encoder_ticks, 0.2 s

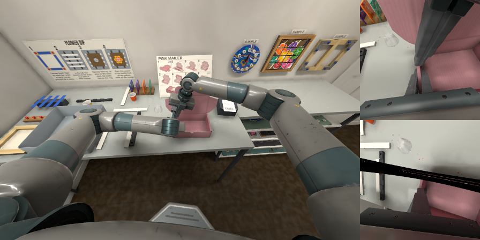R joints 79 12 -86 86 -93 74 -115, 610 98 879, -3 32 -95, 12 -94 -32, 0. L joints 63 29 -90 122 -155 97 -84, 594 101 820, 62 7 -78, 12 -99 0, 9. Torso joints 688. Base. Camera 132 9 1411, 66 7 -74, 11 -99 0
2952,2187,1066,3028,986,2885,745,0,2769,2379,1028,3439,288,3154,1097,9,688,0,0,2048

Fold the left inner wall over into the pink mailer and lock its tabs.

2935,2187,1054,3016,973,2876,734,0,2760,2379,1020,3436,280,3149,1101,6,686,0,0,2048
